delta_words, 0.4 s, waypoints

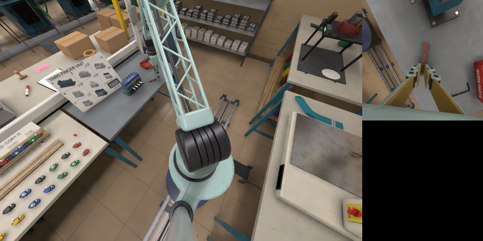R -228 809 972, 0 100 0, -48 0 88, 12. Base. Camera 1653, 0 86 51, 100 0 0

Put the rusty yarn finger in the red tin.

R up 8 tipaway 0 close 12 B500500500
